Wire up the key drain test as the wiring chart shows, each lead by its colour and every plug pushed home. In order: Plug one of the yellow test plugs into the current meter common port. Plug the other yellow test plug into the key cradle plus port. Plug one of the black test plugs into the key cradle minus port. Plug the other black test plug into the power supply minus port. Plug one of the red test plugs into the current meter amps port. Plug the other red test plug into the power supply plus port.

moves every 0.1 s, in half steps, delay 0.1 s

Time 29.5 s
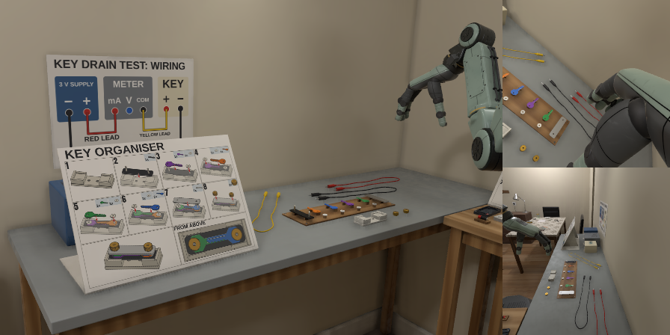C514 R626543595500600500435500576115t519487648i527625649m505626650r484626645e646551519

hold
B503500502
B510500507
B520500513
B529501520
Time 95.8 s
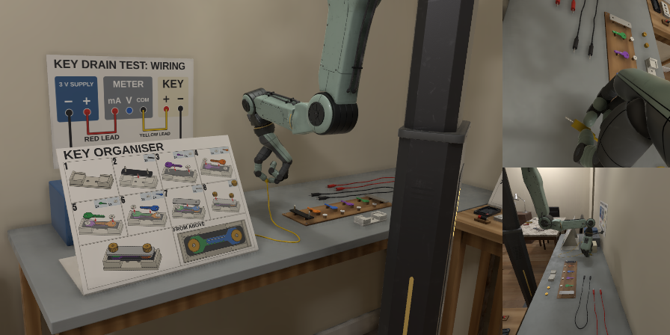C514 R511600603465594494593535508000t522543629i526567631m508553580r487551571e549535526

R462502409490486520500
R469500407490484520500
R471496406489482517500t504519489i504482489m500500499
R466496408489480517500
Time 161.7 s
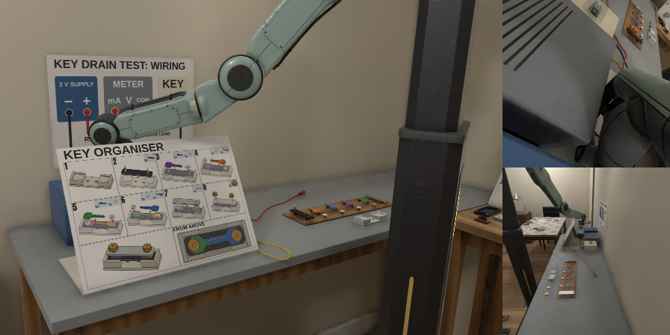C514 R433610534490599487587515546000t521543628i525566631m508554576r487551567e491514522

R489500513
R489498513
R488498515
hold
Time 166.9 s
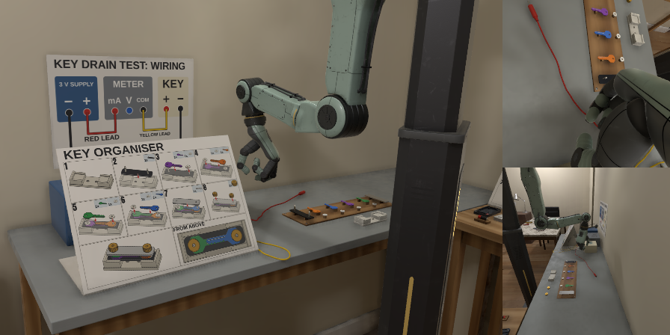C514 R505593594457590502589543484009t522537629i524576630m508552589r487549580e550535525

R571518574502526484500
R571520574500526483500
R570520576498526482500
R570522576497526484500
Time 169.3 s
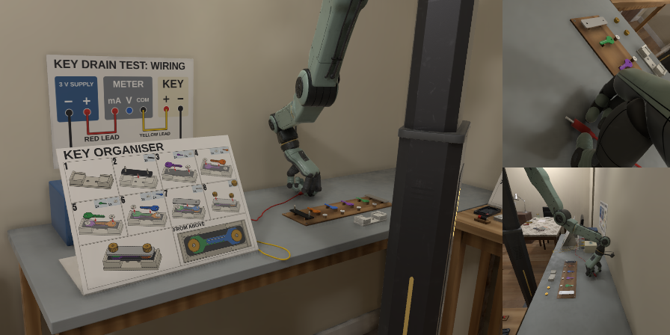C514 R546618638485598510581518444009t522537629i524576630m508552589r487549580e543522569

hold
Rt500501500i500499501
R498502499t500504500i500496501
hold
Ri501495500
Rt500502500i501495500
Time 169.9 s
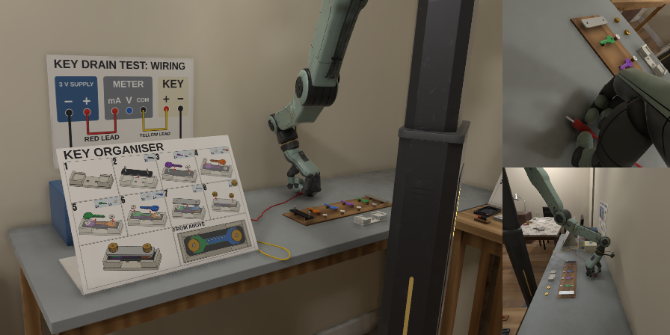C514 R546618638486598510581518444004t522540629i524572631m508552589r487549580e543522569

Ri501495500
Rt500503500i500496500
Rt500504500i500495500
Rt500500499i499500500
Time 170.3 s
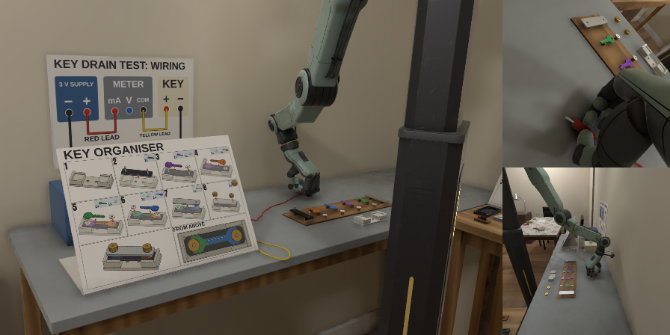C514 R545618638485598510581518444000t522542629i525567631m508552589r487549580e543522569

Rt500502498i500498498m500500499r500500499
Rt501504497i501496497m500500496r500500496
hold
Rt501505498i501495498m500500496r500500496
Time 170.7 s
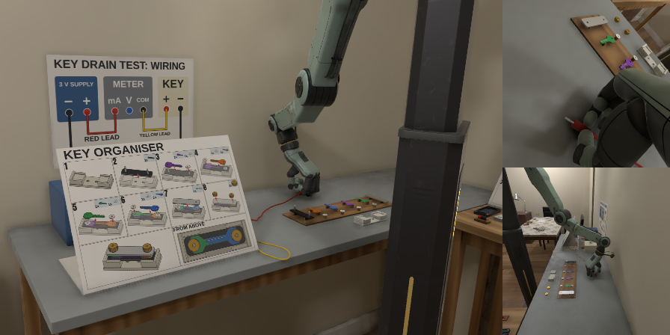C514 R545619638485598510581518444000t522542628i525567630m508553587r487549577e543522569

Rm500500496r500500497
Rm500500496r500500497
Rt501507497i501493497m500500496r500500497
R500494500t501508496i501492496m500500497r500501497
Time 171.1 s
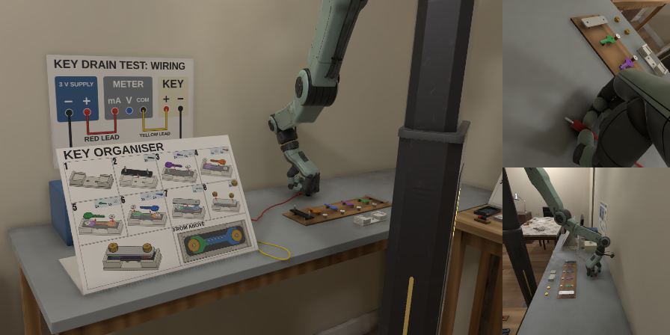C514 R545618638485598510581518444000t522542629i525567630m508553581r487549573e543522569

R500486500t501510496i502491496m500500499r500501499
R500480500i502491495m500500501
R499476497t501511495i502490494
R495466492501498503500t501511495r500500501
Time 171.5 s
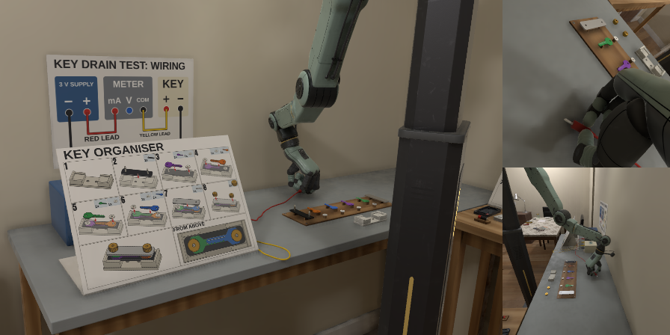C514 R545615638485598510581518444000t522542629i525567631m508553581r487550572e543523566

R486456486502494505500i502489493
R476456474502492507500t502512494i502488493
R467460464503490508500
R453464454505484510500t502513493i503487492r500500499
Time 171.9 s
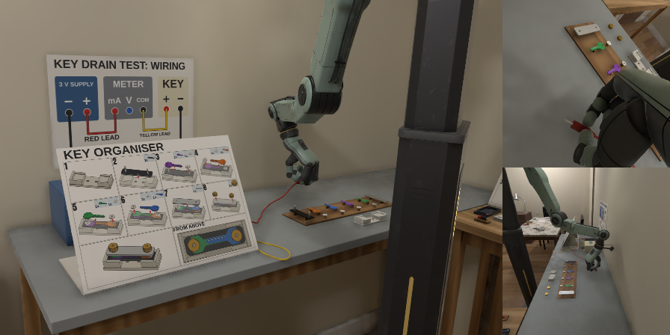C514 R541606633481597511583522448000t522542629i525567631m508553581r487550572e545528555

R443466447503482514500
R435470441503480516500t502514493i502486492m500500499
R429474439503478516500
R423478439500478517500t502515492i497487491
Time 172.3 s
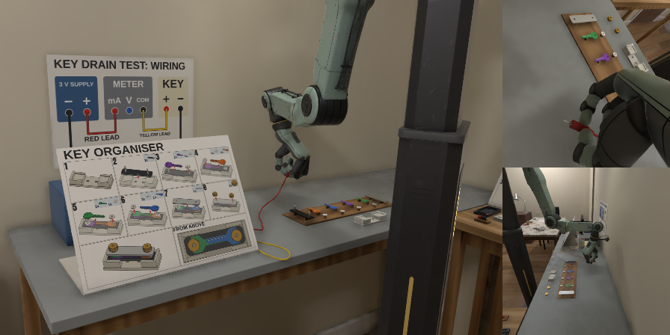C514 R526597620468594511587534463000t523542629i531565631m508553580r487550572e546532540

R420480440500476517500
R420484440498476516500t503517491i499486490m500500499r500501499
R419486442498478516500
R419488442496478516500
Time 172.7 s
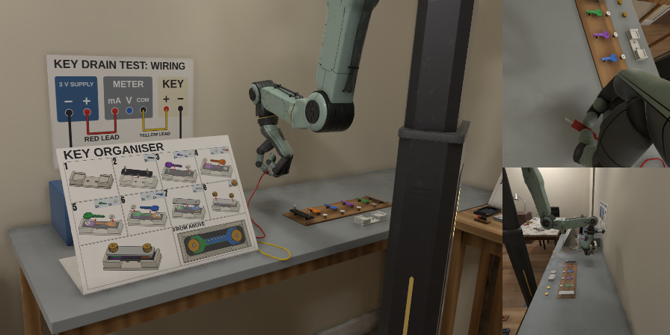C514 R510594608458590505588542476000t522542629i525566631m508553580r487550571e547534532

R417488441496478518500t503518490i504484489m500501499r500500499
R421486438496478518500
R423486437496478516500t503519489i504483488
R423484437496478516500
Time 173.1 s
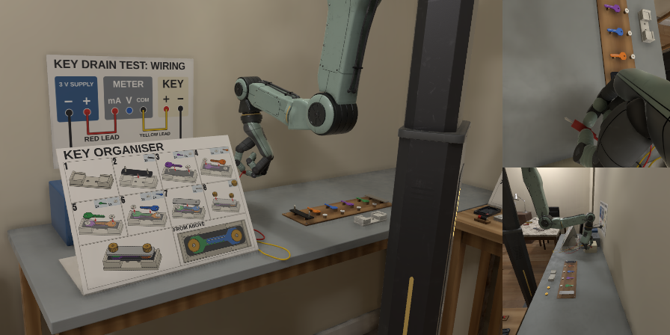C514 R489590592447585494585553491000t522543629i525566631m508554579r487550570e547534527

R428482435494478515500t503520488i504482487m500500499r500501499
R433480434494478515500
R437480434495480513500t503521488i504481487
R438480432493480512500i504480486m500500499
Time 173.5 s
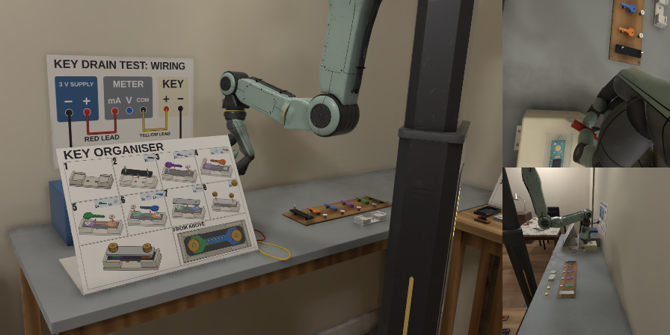C514 R476586579441579485580560502000t522543629i525566631m508554578r487551569e547535525

R435480428493480512500t503522487r500500499
R436482425492480510500i504479485m500500499
R437486423490480509500t504523486
R436490420489480507500
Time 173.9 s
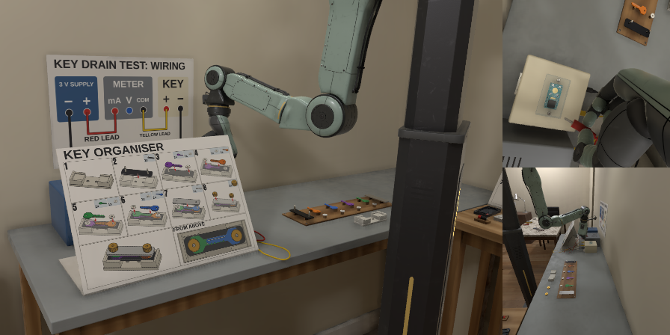C514 R462581562439574472575565510000t523543629i525566631m508554577r487551568e545534525

R436496420489482502500
R436504420488484498500
R436510420487484495500
R439516424488484491500
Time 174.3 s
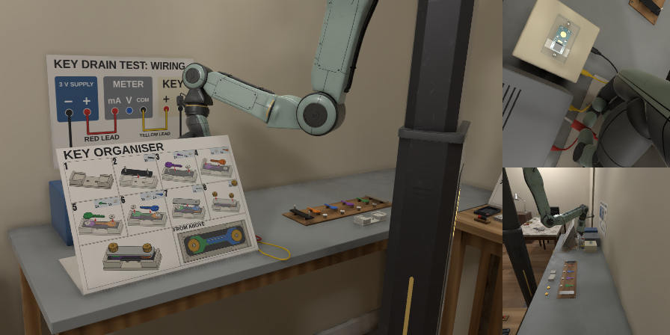C514 R448581544444572459573566515000t523543629i525566631m508554577r487551568e536533527

R440522428489486489500
R441528431492488488500
R443534436496490488500
R442540439505490487500
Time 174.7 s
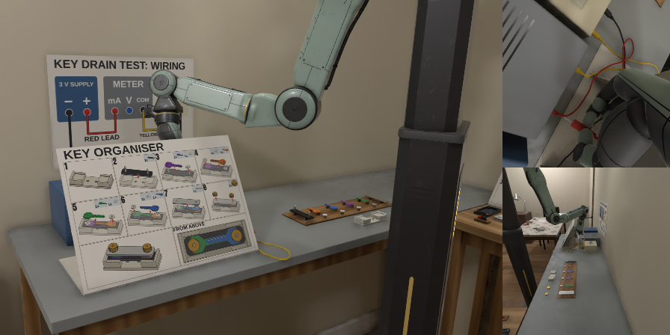C514 R435587528454573449577561518000t523543629i525566631m508554577r487551568e521529527

R440546443513490488500
R444550455522492493500
R454548470527496497500
R466540483526500499500
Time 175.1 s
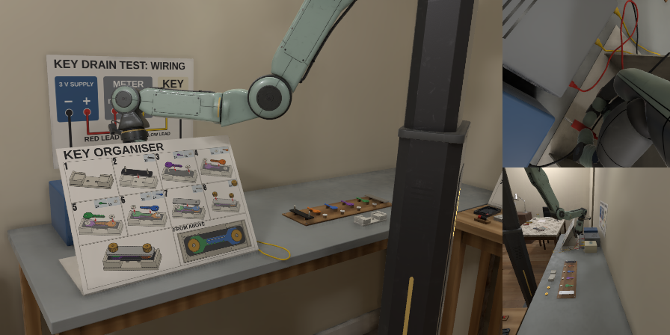C514 R423598517464582456580552530000t523543629i525566631m508554577r487551568e505523522

R476532491525500501500
R482526496523500502500
R485522499519502501500i504478484m500501499r500500499
R487520500516502502500
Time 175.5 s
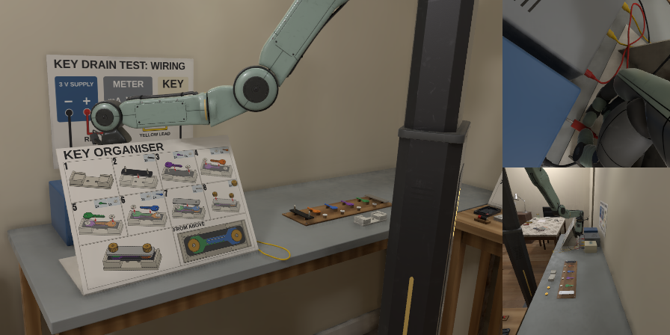C514 R418605516464588471580546539000t523543629i525566631m508554577r487551568e499519518

R491516501515502501500
R493514502510502502500
R495510502506502502500
R499506504
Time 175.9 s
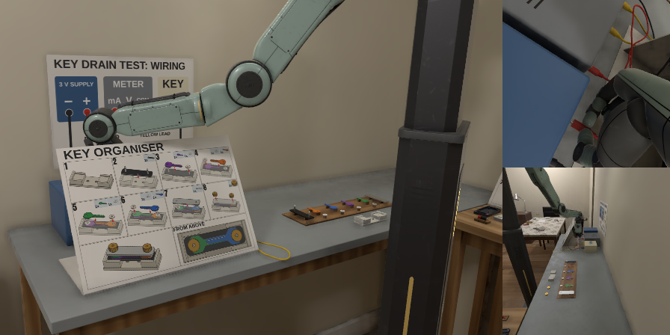C514 R416609516462590479580543542000t523543629i525566631m508555576r487551567e496517516

hold
R500500500
hold
hold
R499498504502498501500
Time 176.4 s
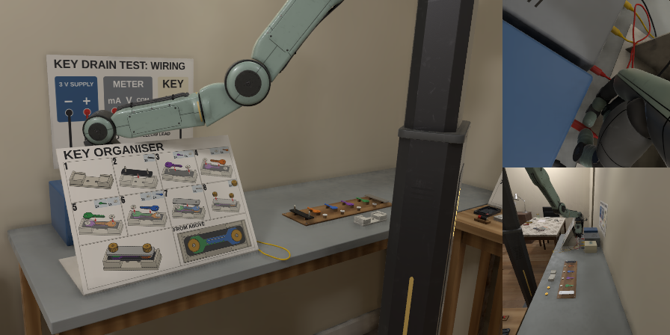C514 R416610517462590480580543542000t523543629i525566631m508555576r487551567e496517516

R496496509
R496496509
R495496509
R494500511
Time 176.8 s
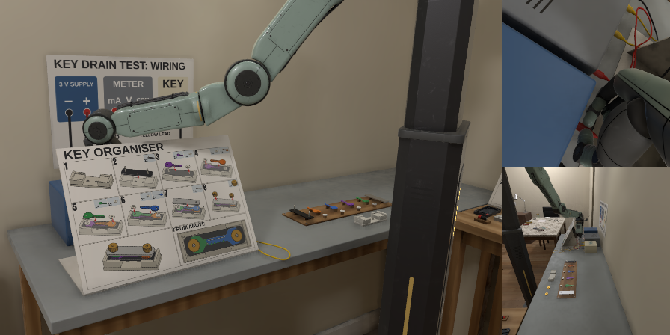C514 R415609519462590481580543543000t523543629i525566631m508555576r487551567e495517517

R494502511
R496504511
hold
hold
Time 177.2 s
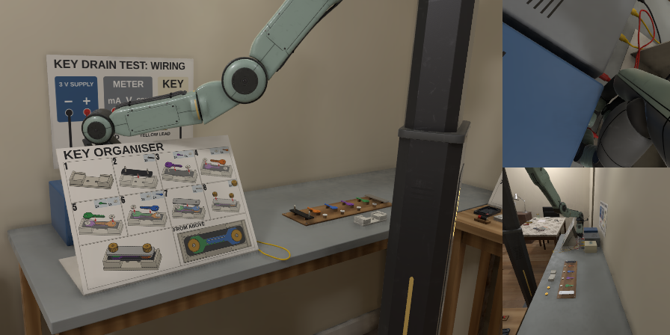C514 R414609520462590481579543543000t522543629i525566631m508555576r487551567e494516517

R497502507
R493502512
R492500514
R491500514500500500500
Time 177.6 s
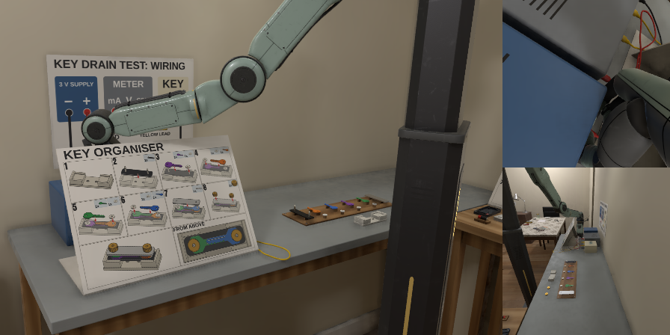C514 R414609521462591481579542543000t521543628i525566631m508555576r487551567e493515518

R490500515
R490498515
R491498514
R491498514
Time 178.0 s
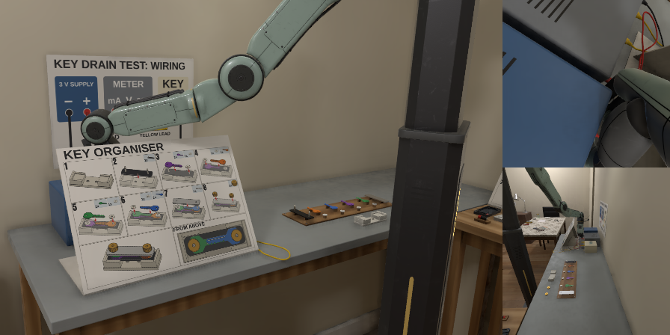C514 R413610522462591481579542544000t520543628i525566632m508555576r487551567e492514518

R491498514t506522488i505478483
hold
hold
Rt506522486i505478484
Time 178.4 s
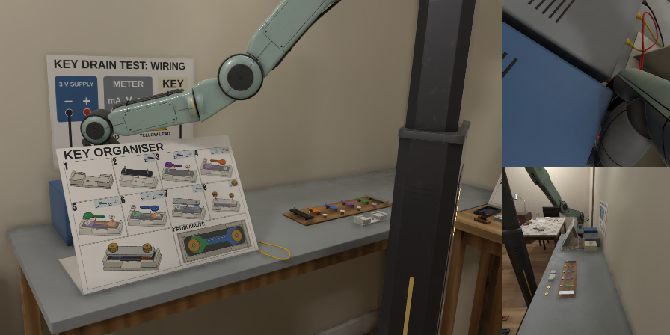C514 R413610522462591481579542544000t520543628i525566632m508555576r487551567e492514518

hold
R496498505
R501498498
R503500497
R503500497
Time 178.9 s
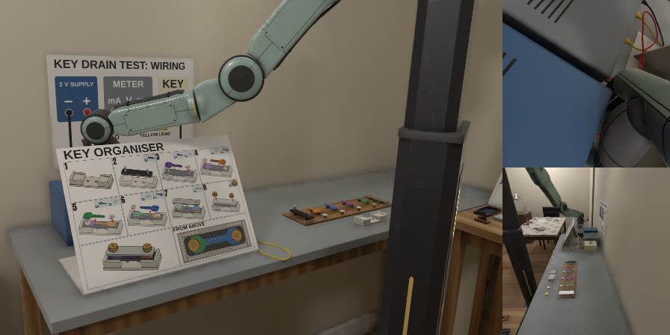C514 R413610522462590481579543543000t520544628i525566632m508555576r487551567e493515518

R503500497
hold
R503500497
hold
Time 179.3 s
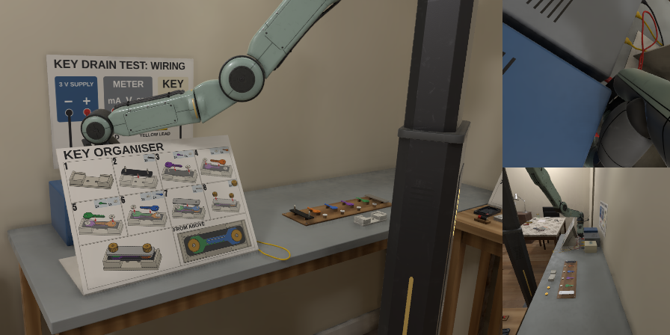C514 R413610522462590481579543543000t521543628i525566631m508555576r487551567e493515518

Rt503517491i503483489
R503500499t501506497i501494496
Rt500499500i499500500
R502500501i500501500
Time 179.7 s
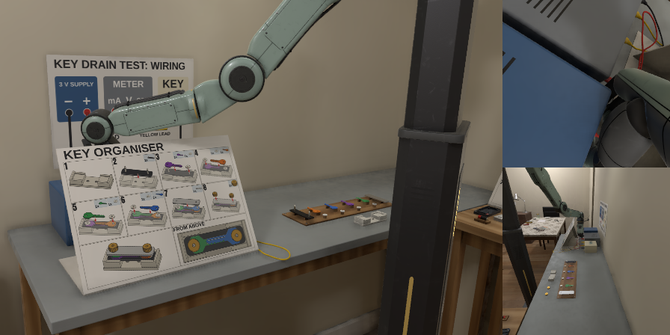C514 R413609522462590481579543543000t521543628i525567632m508555576r487551567e493515518

Rt500499500i500501500
R500500500t500499500i500501500
Rt500497500i500503500
Rt501493500i499509499m500499504r500499504
Rt501492500i499509499m500498508r500497507
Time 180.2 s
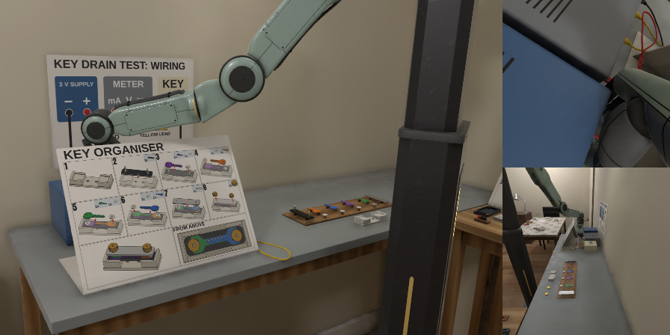C514 R413610522462591481579542543003t521540629i525569632m508555576r487551567e493515518

Rt501496500i499506499m500498509r500497508
Rt501500500m499499508r500499507
R502494501m499500506r500500505
R505488504r500500504
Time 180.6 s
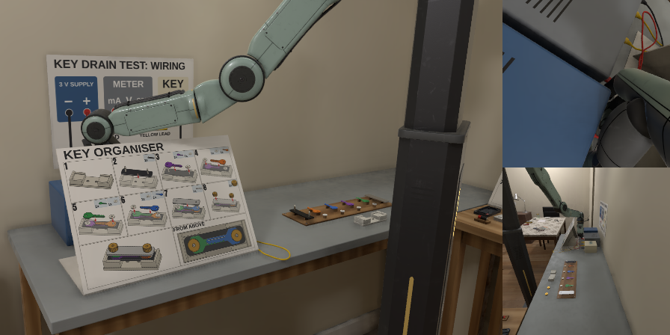C514 R413609522462591481579543543010t522535629i524577631m508552586r487548577e493515518

R507484505t500501500
R509478505m500500501
R505468498497500497500
R504466491495500492500
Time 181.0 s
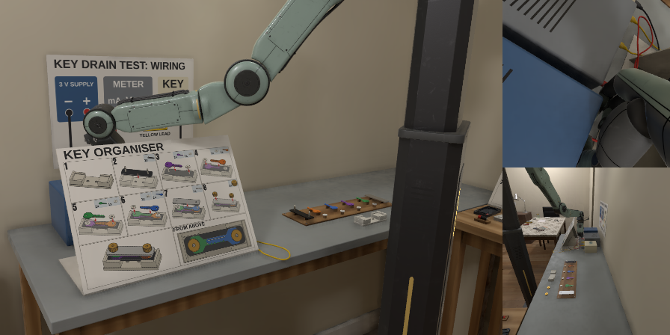C514 R415605523462591480580542543009t522536629i524577631m508552589r487548579e497517518

R499470485490498488500
R497474480489498485500
R490460477489498483500
R481442478493498485500
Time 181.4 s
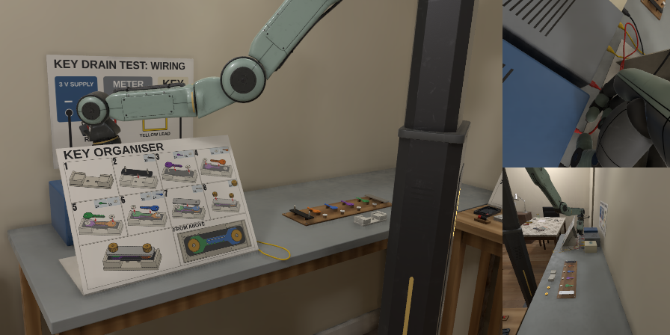C514 R414596518473592473584537541009t522536629i524577631m508552589r487548580e490513518

R468428484498498489500
R456426492505498491500
R450434502514500497500
R451448511517504500500
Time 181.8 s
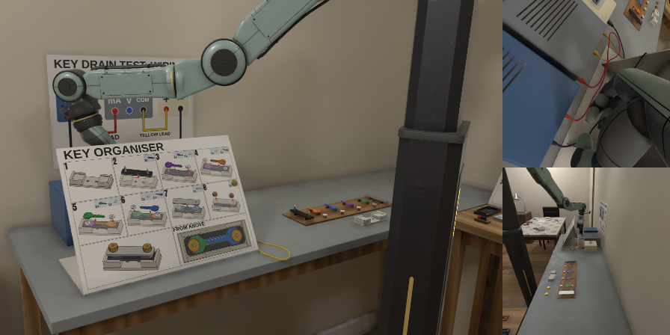C514 R407582516479594475585531542009t522536629i524577631m508552589r487548580e478501516

R459462512516504502500
R469472510514502503500
R485484507508502501500
R495494502
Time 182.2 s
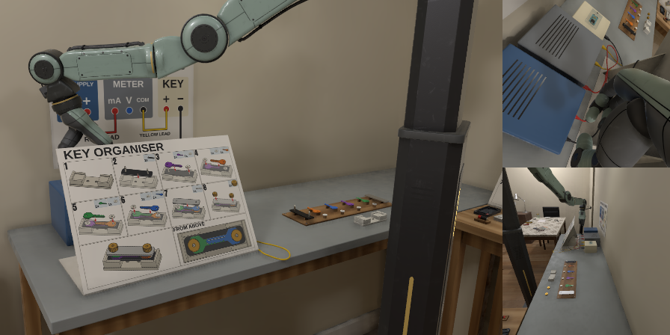C514 R399575519477596486586527544009t522536629i524577631m508552589r487548580e471492514

hold
hold
hold
hold
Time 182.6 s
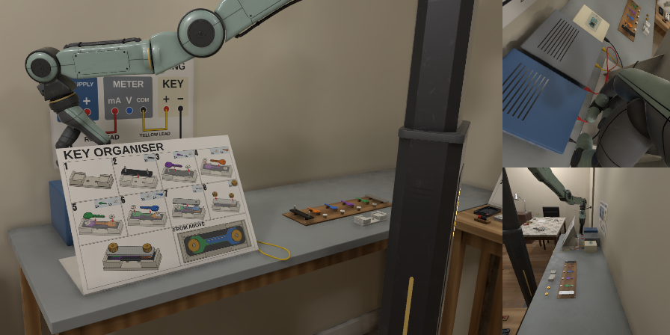C514 R398575519477596486586526543009t522536629i524577631m508552589r487548580e470492514

hold
hold
hold
hold
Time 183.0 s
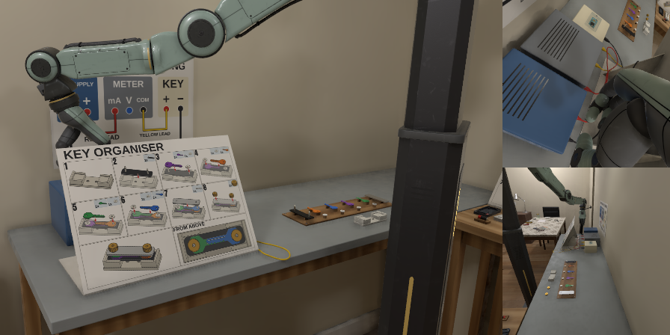C514 R398575519477596486586526543009t522536629i524577631m508552589r487548580e470492514

hold
hold
hold
hold
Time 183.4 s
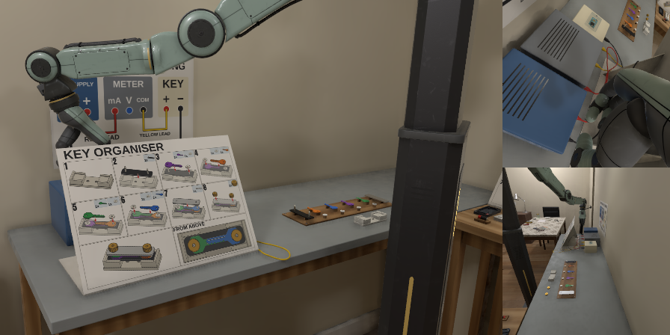C514 R398575519477596486586526543009t522536629i524577631m508552589r487548580e470492514

done
